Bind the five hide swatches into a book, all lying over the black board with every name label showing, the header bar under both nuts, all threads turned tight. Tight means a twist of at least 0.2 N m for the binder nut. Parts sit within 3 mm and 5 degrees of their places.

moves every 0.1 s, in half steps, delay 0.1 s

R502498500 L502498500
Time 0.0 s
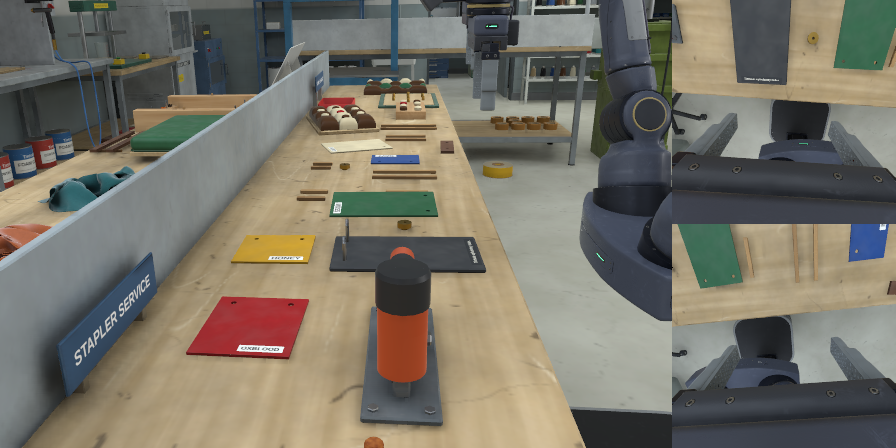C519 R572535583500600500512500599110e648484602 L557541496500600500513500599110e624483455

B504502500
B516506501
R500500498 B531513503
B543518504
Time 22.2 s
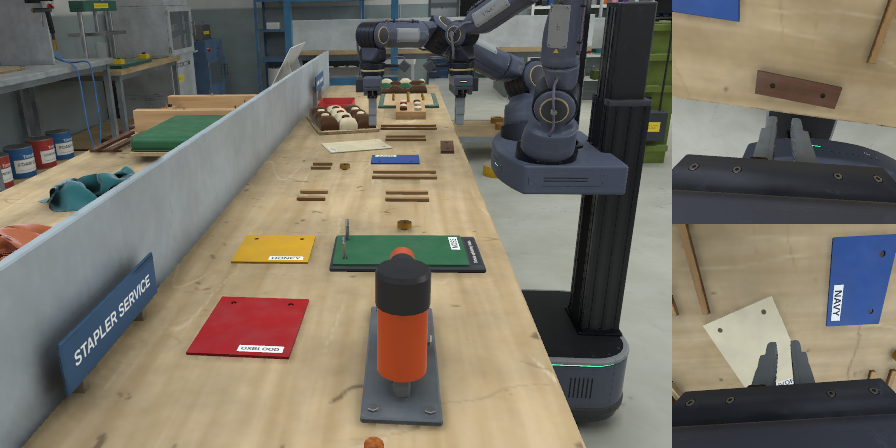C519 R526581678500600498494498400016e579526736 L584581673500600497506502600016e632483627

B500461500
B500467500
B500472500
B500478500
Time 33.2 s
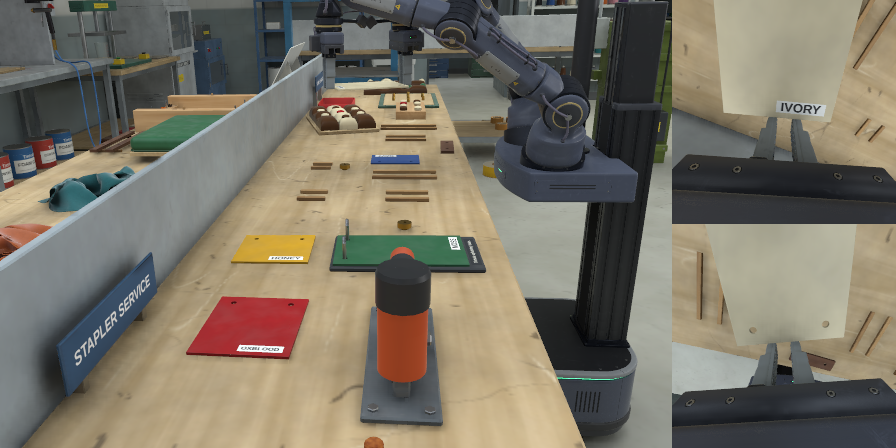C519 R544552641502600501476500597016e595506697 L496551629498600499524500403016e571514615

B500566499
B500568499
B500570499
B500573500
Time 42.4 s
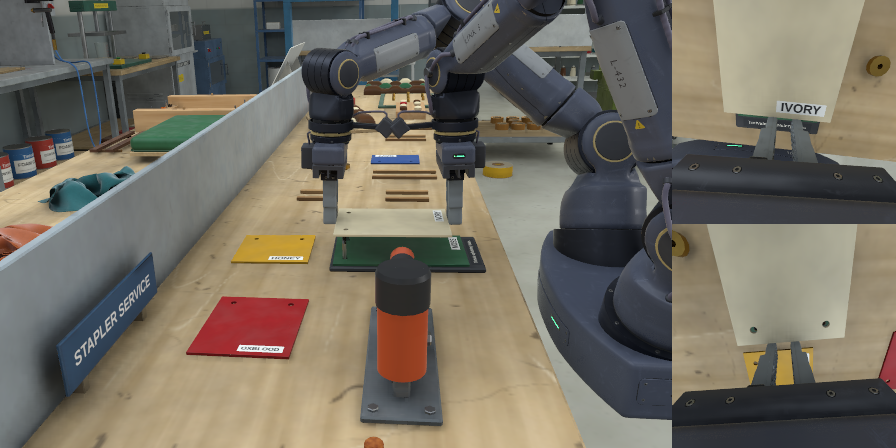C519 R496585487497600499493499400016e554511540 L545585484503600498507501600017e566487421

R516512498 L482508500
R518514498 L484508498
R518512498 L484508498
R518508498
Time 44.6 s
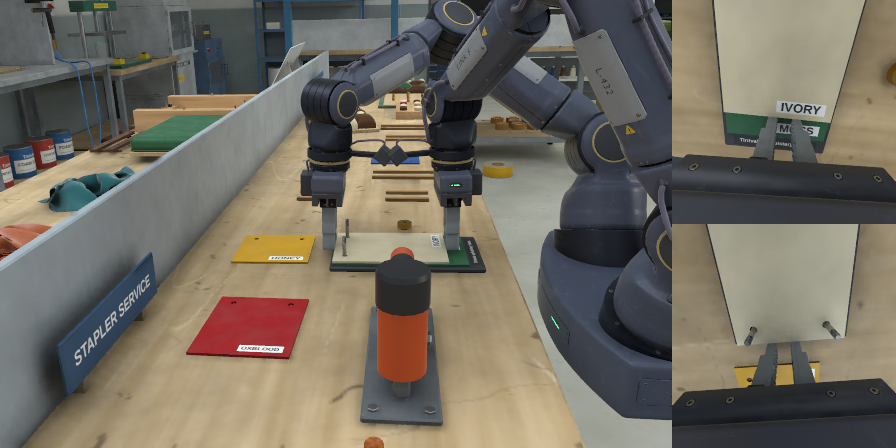C519 R495596488498600499493499400016e551516541 L545596484502600498506501600016e562490425

R500500498 L504498498
R498496498 L506494500
R498486498 L506486500
R500462498 L504464500
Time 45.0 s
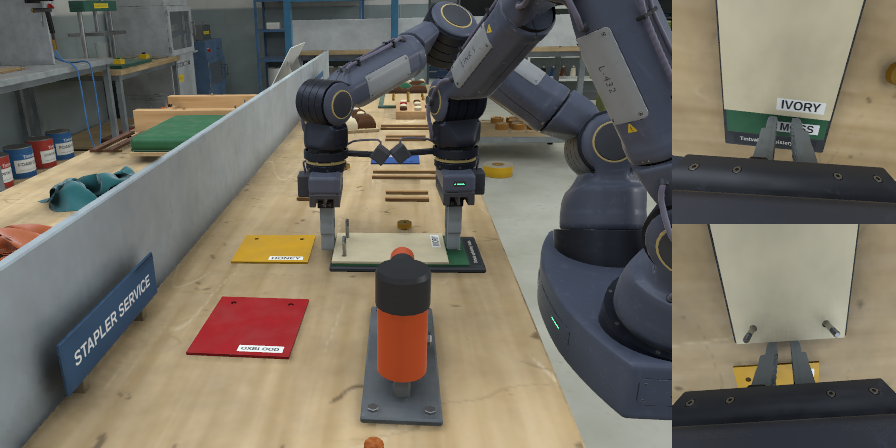C519 R495595487500600499494499400016e550516540 L545595484500600499506501600016e563489424

R502434498 L502436500
R502402500 L502404500
R502378500 L500382498
R498364496500504500500 L496368490500504500500
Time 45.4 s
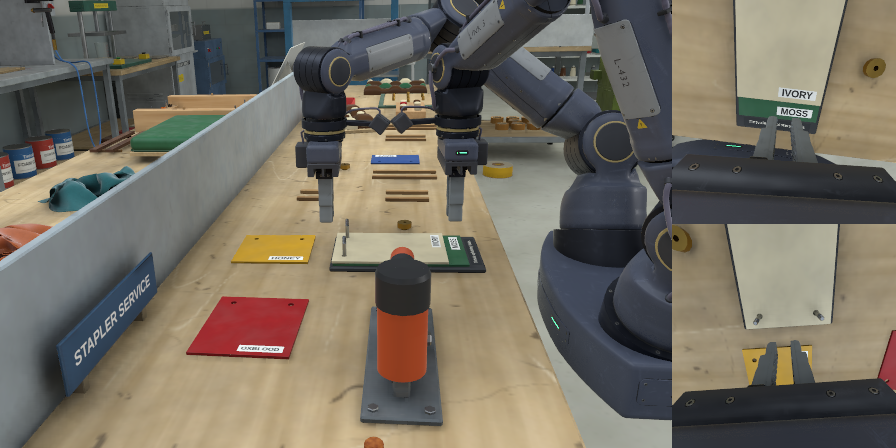C519 R495577487500600499494499400016e554510539 L545577484500600499506501600016e570486417

R494372494500512500500 L490374474500512500500
R482408488500528498500 L471410440500528500500
R470442482500544498500 L449442409500544500500
R466478476500552498500 L435476391498552498500
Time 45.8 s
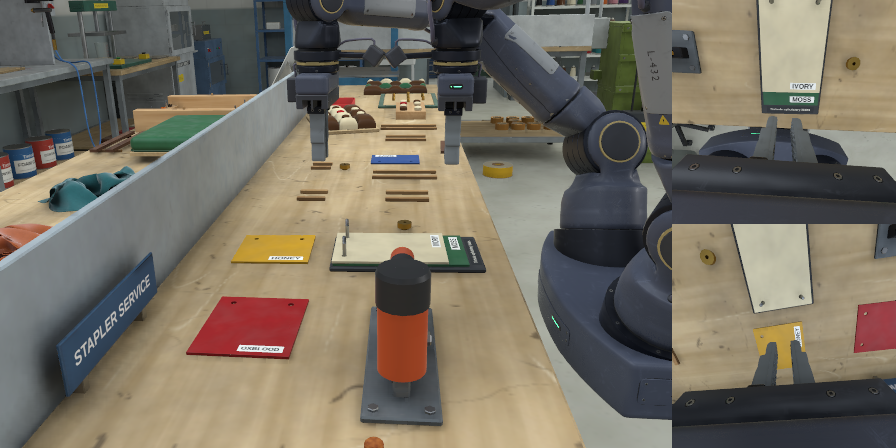C519 R491557485500600499476499403016e554507531 L539557473500600499524501597016e576484406

R468492474502554500500 L428492387498554500500
R472500472502556500500 L425500391500556500500
R476500468502556500500 L420500389500558500500
R478500464500556500500 L417500393500558500500
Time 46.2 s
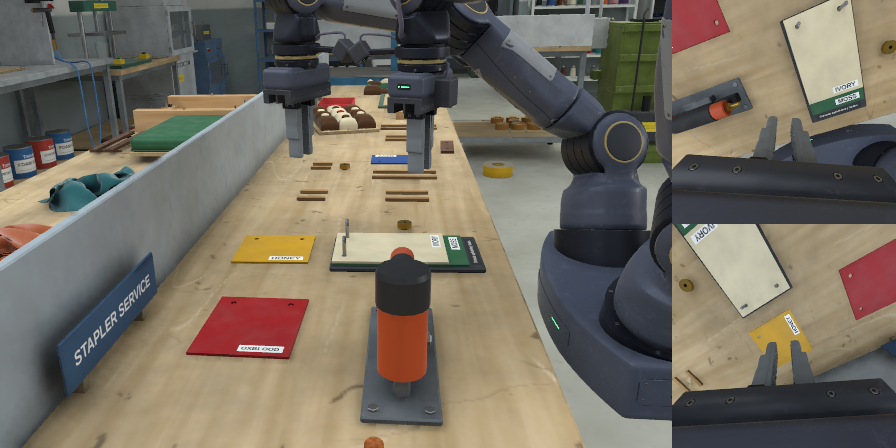C519 R484556480501600499441500420016e550510521 L523556450500600500559500581016e578485396

R481500462500556502500 L415500399500556500500
R485500458500558502500 L409498401500558500500
R487498454500558500500 L405498403498558500500
R489498448500558500500 L405500409498560502500
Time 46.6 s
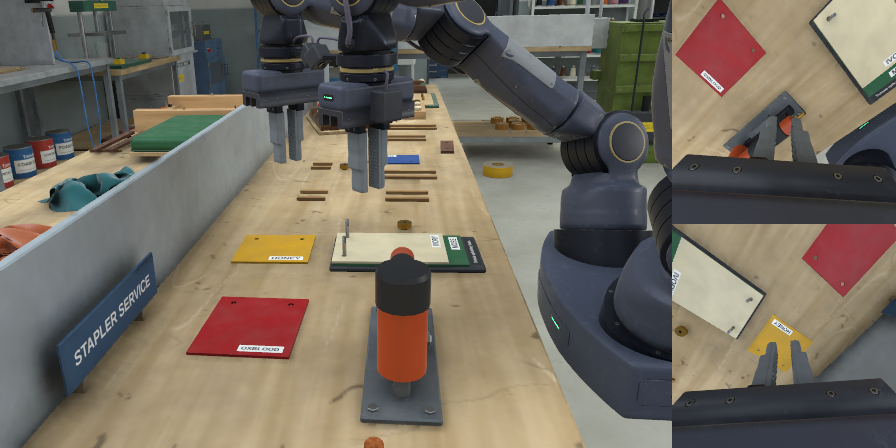C519 R481556473500600499416500445016e548513513 L506556433501600500583499555016e574487394

R491500446502556500500 L405500415500558502500
R493500450502548500500 L419498431500550500500
R493498458500538500500 L435500449500540500500
R498498468500530500500 L443500459500536502500
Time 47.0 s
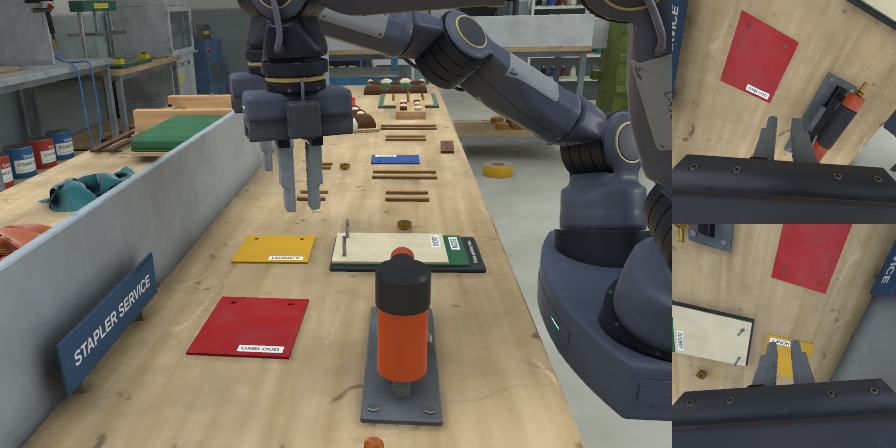C519 R478556461500600500402500482016e545523493 L485556416501600500598499518016e560494392

R504500480500518500500 L454498467500528502500
L476498482500516502500
L494498498
hold
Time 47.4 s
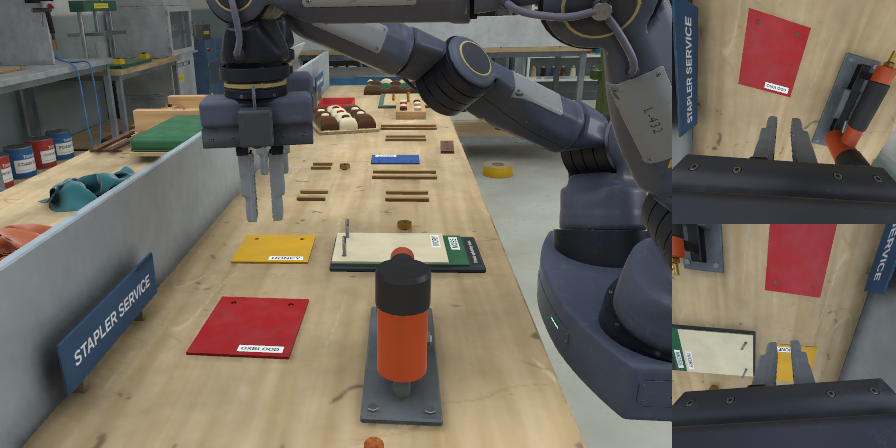C519 R477556458500600500400500490016e544528486 L479557411500600500600500504016e555498391

hold
hold
Re500498508
R502498506 L502496506 B500501500
R504498510e500482528 L502496508 B500502500
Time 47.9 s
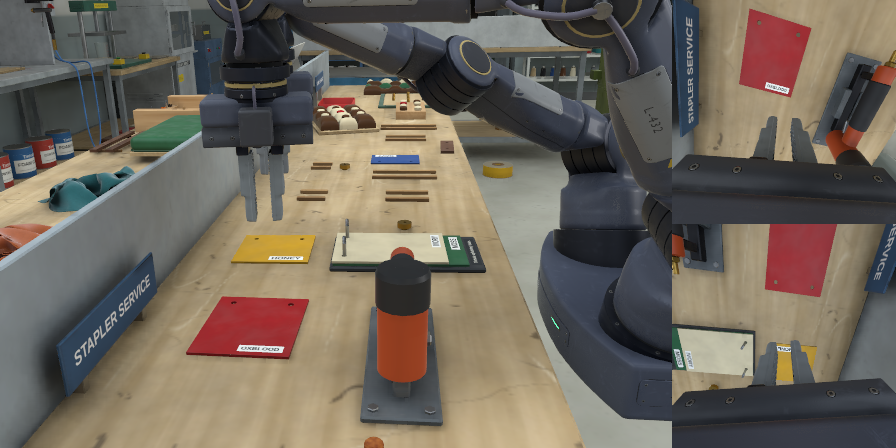C519 R477557458500600500400500490016e544528486 L479556411500600500600500505016e555497391

R504500514 L502498512 B500505500
R504498518 L504498516 B500507501
R504500520 L504498522 B499509501
R504500524 L502498524 B499511501
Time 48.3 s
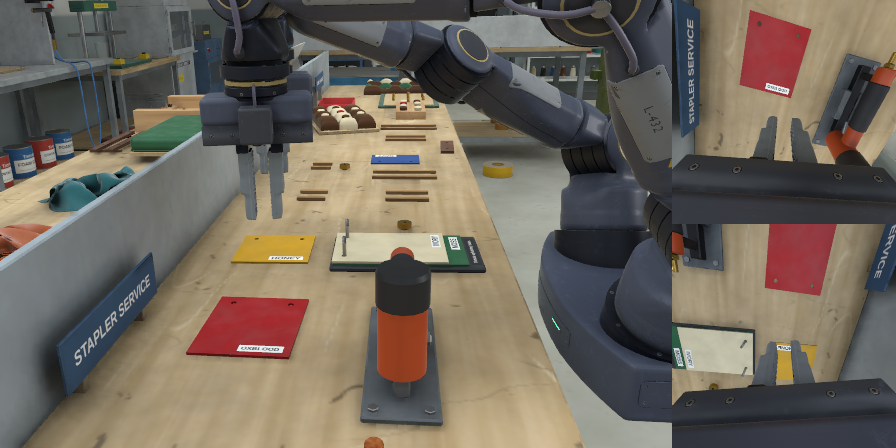C519 R477557458501600500400501490016e544523491 L479556411500600500600500505016e555497390

R506498532498502502500 L502498530 B499513501
R504498530 L502500530 B499514501
R504498534 L502500534 B499515501
R502498536 L502498536 B499516501
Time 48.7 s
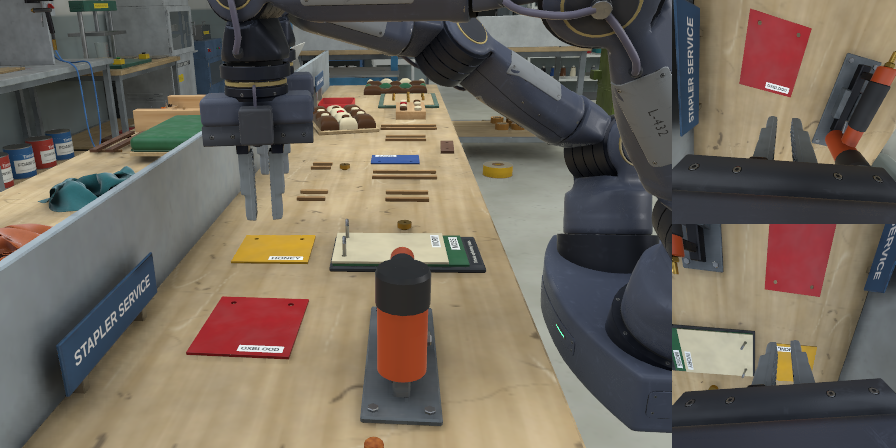C519 R478557458500600500400500491016e545517495 L479556411500600500600500505016e554497386

R504498536 L502498536 B499516501
R505498538 L503498538500502500500 B499517501
R505498538 L505498538e486508510 B499517501
R502498536 L502498536 B499517501
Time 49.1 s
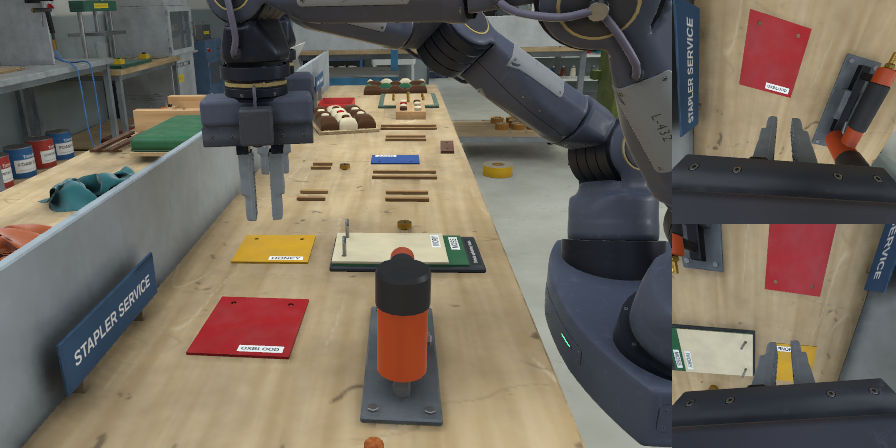C519 R478556458500600499400500490016e546514495 L479556412500600500600500505016e552498382

R504498534 L502500532 B499516501
R504498532500502500500 L502498532 B499515501
R504498530 L502498530 B499513501
R502500528 L502498526 B499512501
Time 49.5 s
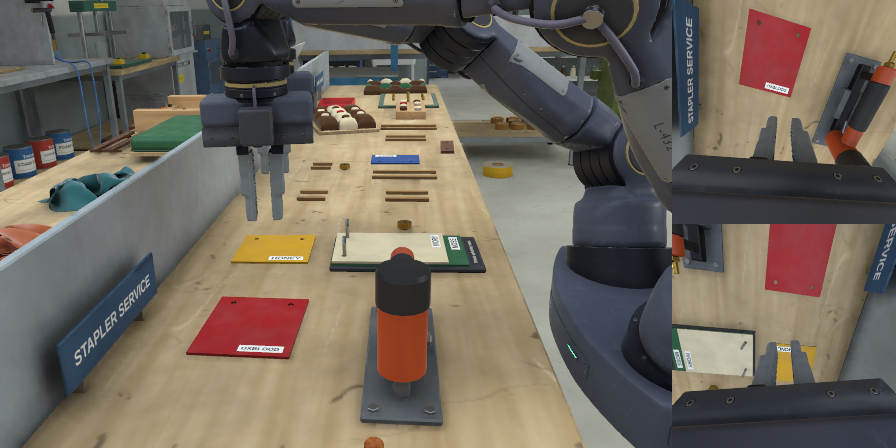C519 R478556458500600500400500491016e546512494 L479556411500600500600500505016e550499378

R502498524 L502498522 B500510501
R502498518 L502498518 B500508501
R504500514 L502500516 B500506501
R504500510 B500505500
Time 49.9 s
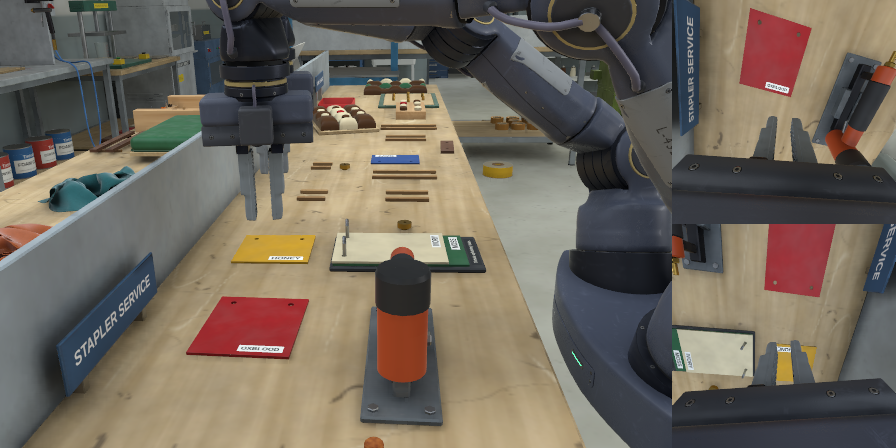C519 R477557458500600500400500491016e547511493 L479556411500600500600500505016e549499376

R504498506 L504498506
L502498502
hold
hold
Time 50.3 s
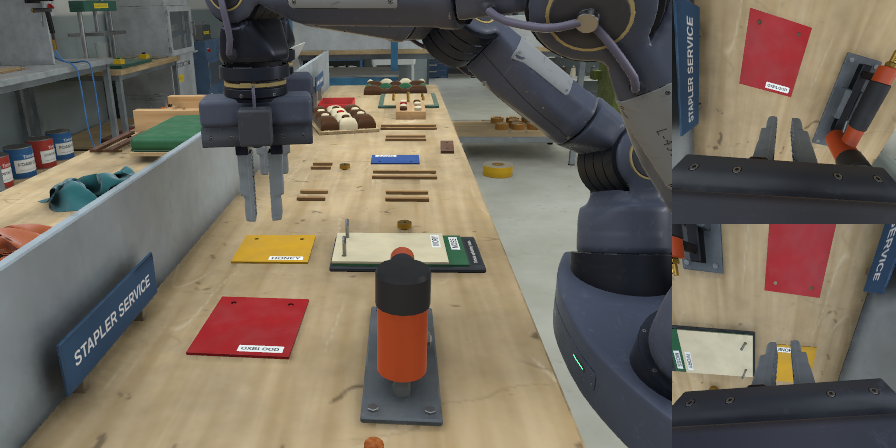C519 R477557458500600500400500491016e547511493 L479556411500600500600500505016e549499376

hold
R502520494500504500500 L496520496500504500500
R500546488500510500500 L488546492500508500500
R498574482500516500500 L480574486500512500500
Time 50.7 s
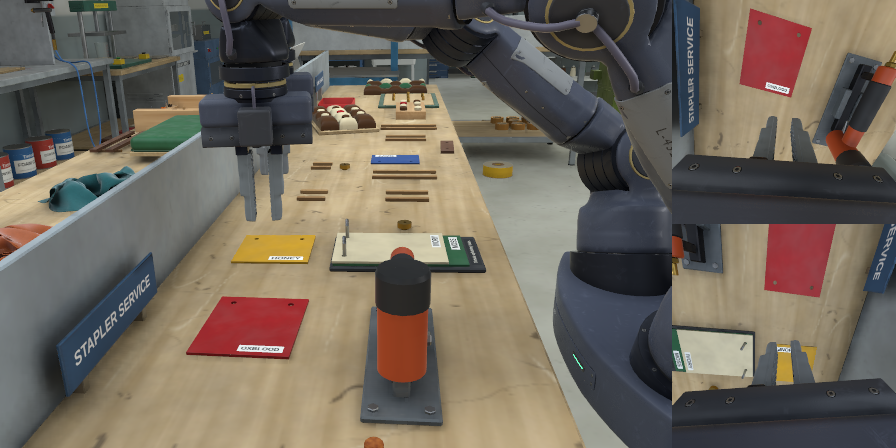C519 R477559457500600500400500492016e546512494 L478559411500600500600500503016e548500375

R496590476500520500500 L474590484500516500500
R496598474500520500500 L474598482500518500500
R496596474500520500500 L476598484500516502500
R498586480500516500500 L482586486500512502500
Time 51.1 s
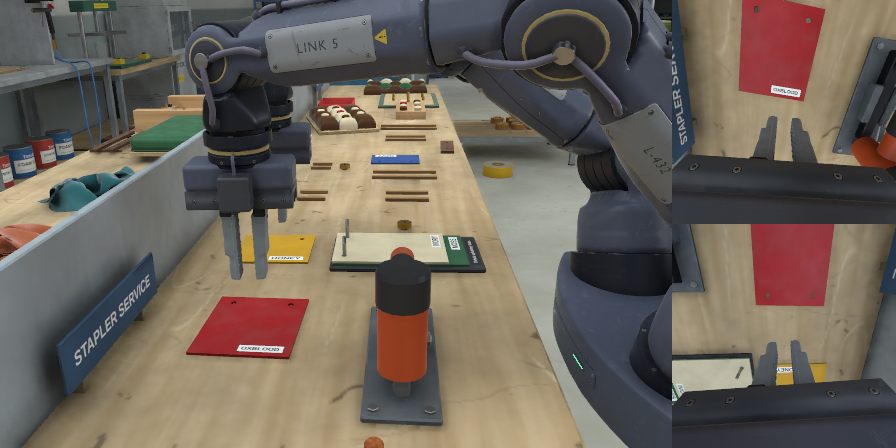C519 R476578453500600500400500506016e543517493 L472578407501600500600499492016e541507374

R500570486500510500500 L488572492500508502500
R500550494500506502500 L494552496
R502532500 L500534500500502500500
R502516500 L502516500
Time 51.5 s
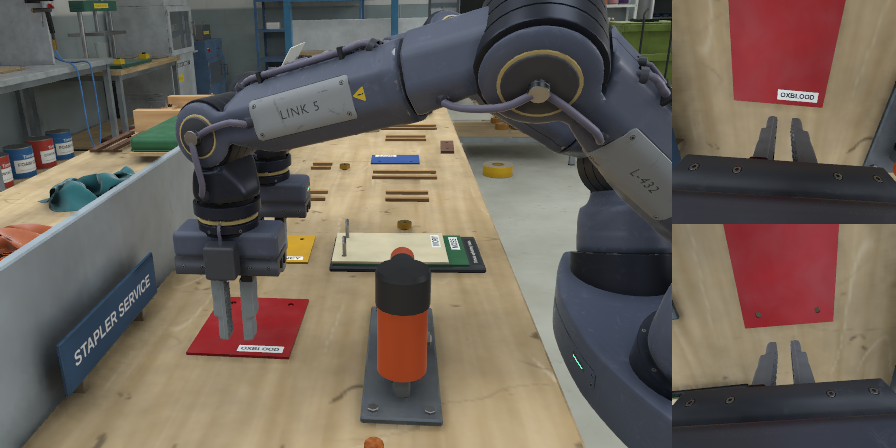C519 R475591450500600500401500513016e541520492 L470591406500600500599500487016e538511373

L502506500
R502498500
hold
R502500502 L502500502
R502512498 L502510502
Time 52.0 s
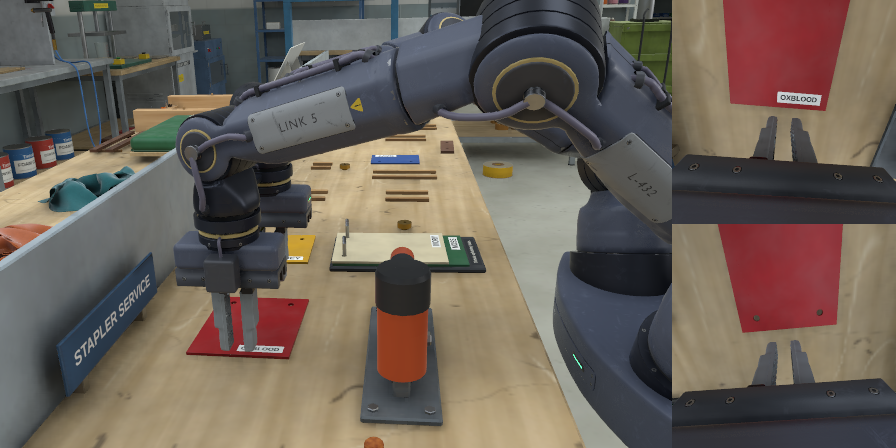C519 R475593450500600500401500513016e541520492 L470593406500600500599500487016e537511373

R502526496 L502520502
R502530496 L502524500
R502524500 L502522500
R502514500 L502514502
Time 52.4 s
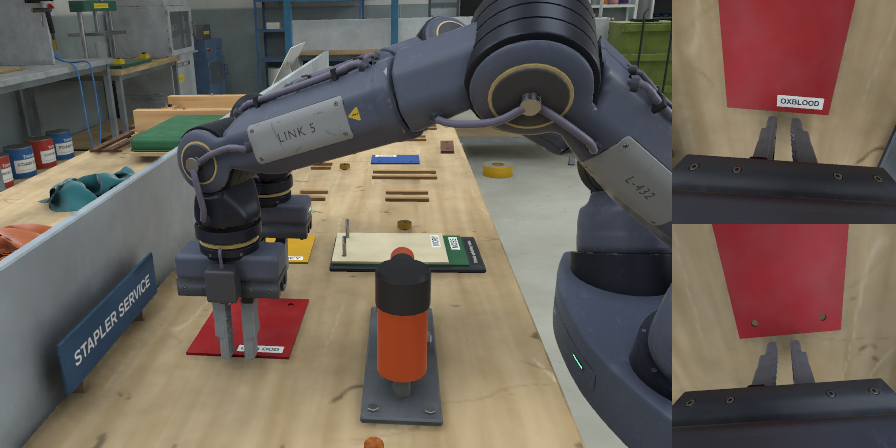C519 R475598449500600500401500513016e540522492 L470597406500600500599500487016e536513373

R502506500 L502506504
R502500496 L502500508
R502500490 L504498512
R500500488 L504498514
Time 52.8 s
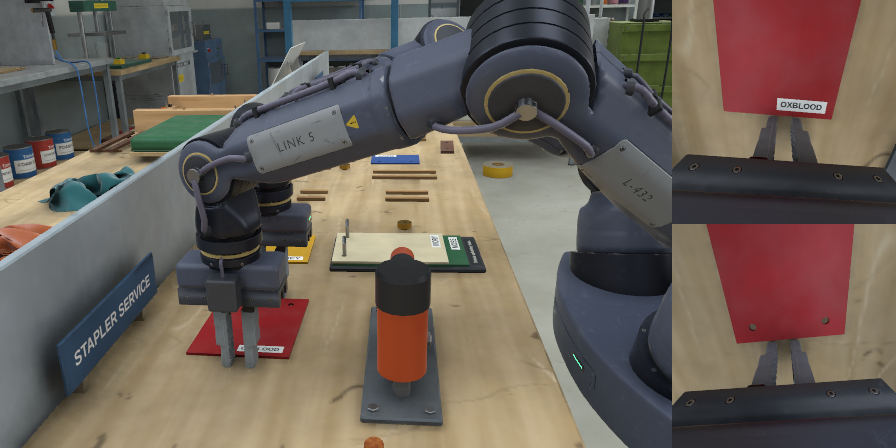C519 R475599449500600500401500513016e539523491 L470599407500600500599500487016e536513374

R500500486 L504498514
hold
hold
hold
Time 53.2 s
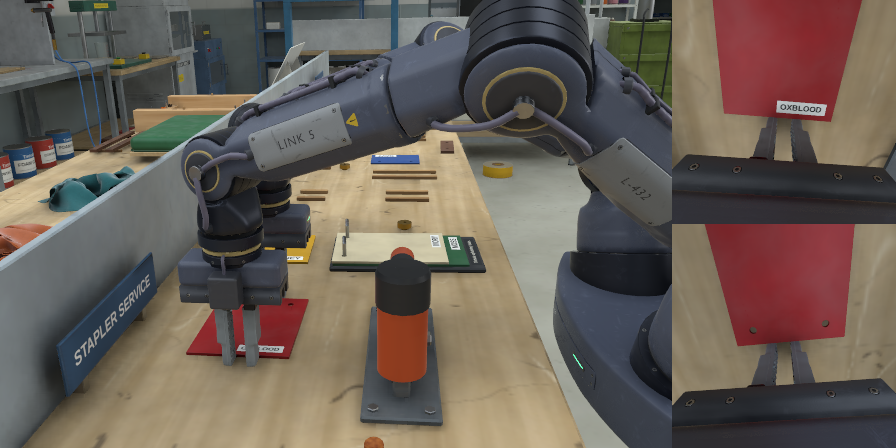C519 R475599448500600502401500513016e539523490 L470599407500600498599500488016e536513374

R502488486 L504488516
R502472486 L504472516
R502444486 L504444516
R504424486 L504426516
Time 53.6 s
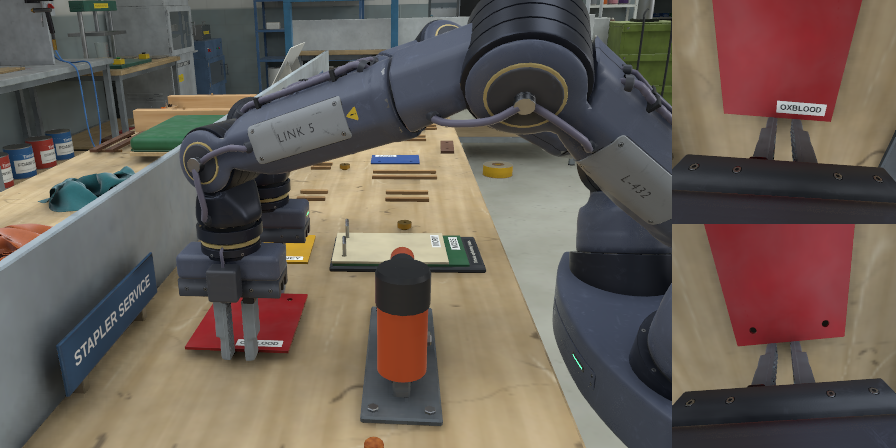C519 R475595448500600502401500513016e540522489 L470594407500600498599500488016e537511374

R504420488 L504420516
R504434488 L504432516
R502460486 L504458516
R502480486
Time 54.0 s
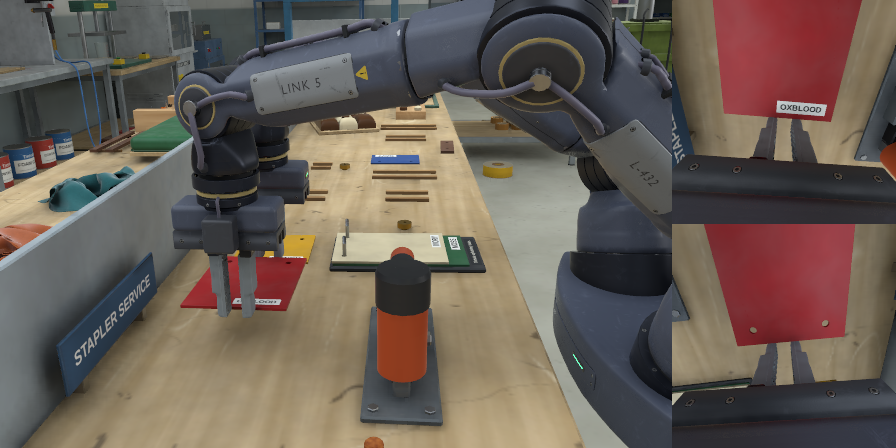C519 R475582448500600502401500513016e542518488 L470581407500600498599500488016e540508375

hold
hold
B500497500
B500488500
B500474500
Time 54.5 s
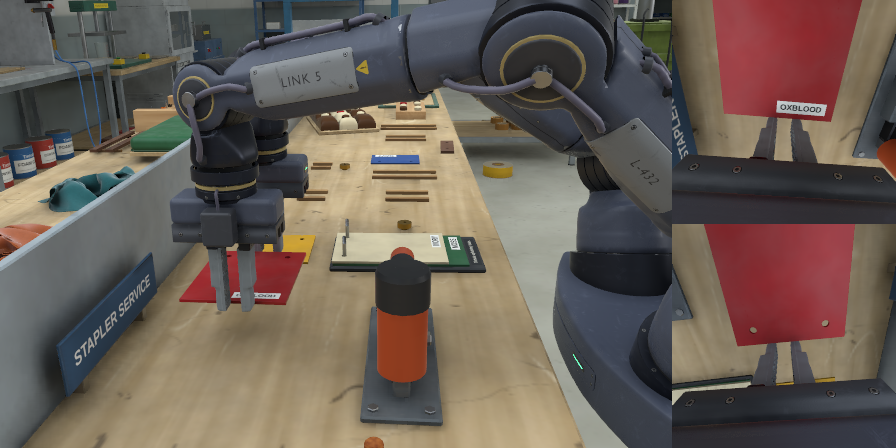C519 R475582449500600502401500513016e542518490 L470581407500600498599500488016e540508377

B500461500
B500450500
R504496490 B500442500
Re494510500 B500436500
